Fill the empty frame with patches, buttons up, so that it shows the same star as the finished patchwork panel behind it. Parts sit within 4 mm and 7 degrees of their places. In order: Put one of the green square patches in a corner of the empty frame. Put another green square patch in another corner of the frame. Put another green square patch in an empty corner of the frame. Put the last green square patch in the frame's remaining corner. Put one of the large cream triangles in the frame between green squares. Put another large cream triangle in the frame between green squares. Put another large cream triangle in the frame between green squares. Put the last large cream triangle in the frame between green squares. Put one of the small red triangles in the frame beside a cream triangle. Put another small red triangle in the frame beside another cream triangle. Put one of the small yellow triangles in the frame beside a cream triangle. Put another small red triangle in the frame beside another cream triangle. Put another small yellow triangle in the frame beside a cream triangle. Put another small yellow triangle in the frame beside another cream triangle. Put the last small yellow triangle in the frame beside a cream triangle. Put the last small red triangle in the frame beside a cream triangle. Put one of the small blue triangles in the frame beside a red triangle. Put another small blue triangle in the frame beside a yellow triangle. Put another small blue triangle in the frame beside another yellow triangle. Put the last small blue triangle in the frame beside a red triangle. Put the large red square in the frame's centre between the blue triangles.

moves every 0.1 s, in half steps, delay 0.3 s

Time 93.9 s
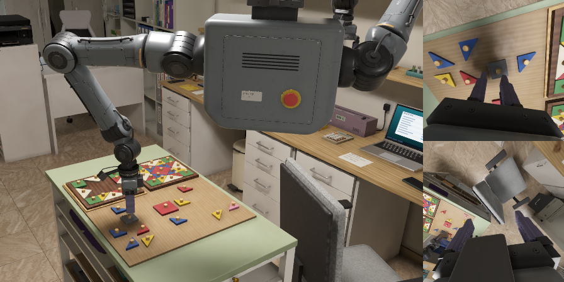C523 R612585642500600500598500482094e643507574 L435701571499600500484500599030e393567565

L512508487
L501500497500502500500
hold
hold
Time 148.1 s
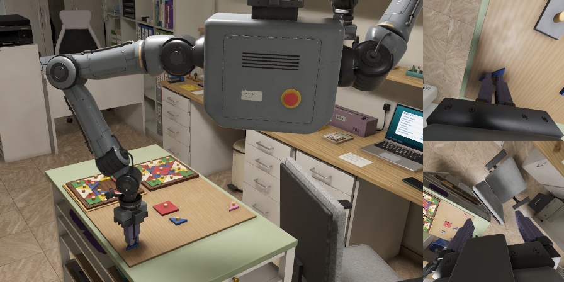C523 R612585642500600500598500482094e643507574 L438710542500600500570500571011e394579563

hold
L500480500500498500500
L499462503500494500500
L491458521500482500500
L485464544500470500500
L475478565500466500500
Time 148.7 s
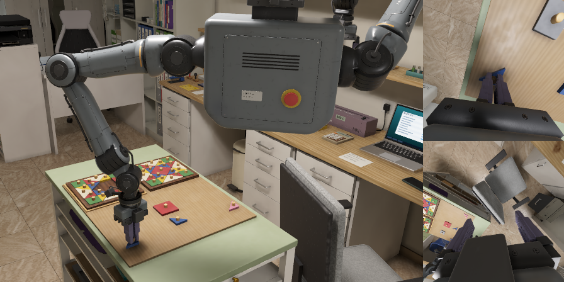C523 R612585642500600500598500482094e643507574 L438706542499600500569501572011e394575563

L470494578500464500500
L468500585500464500500
L465500588500464500500
Re499500498 L465500588500464500500e499488496
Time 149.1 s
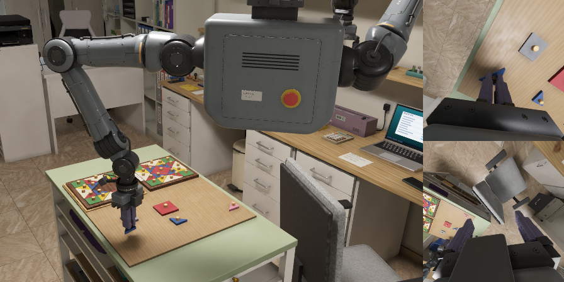C523 R612585642500600500598500482094e643507574 L433701555500600500549500587011e393565565

L465500588500462500500
L466500590500462500500
L466500590500464500500
L466500590500464500500
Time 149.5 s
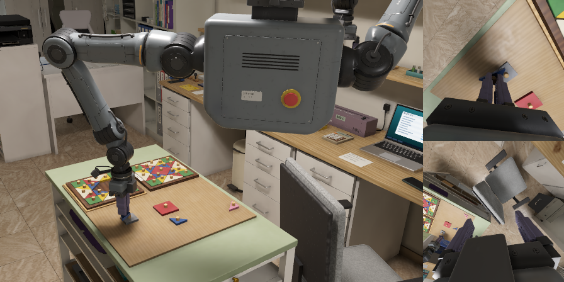C523 R612585642500600500598500482094e643507574 L425701575500600500522500598011e393562565

L465500588500464500500
L465500588501464502500
L466500590501464502500
L466500590500464500500
